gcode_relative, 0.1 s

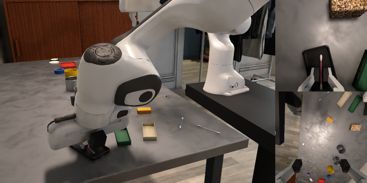R 504 -196 295, 1 3 -100, 95 31 2, 80. L 761 52 19, 11 -42 -90, -97 -25 0, 8. Camera 825 639 367, -31 -89 -34, -94 33 -1

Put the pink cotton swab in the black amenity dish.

T2 G91 G1 X-2.5 Y1.2 Z11.8 A0.7 B-1.0 C0.3 S9.0
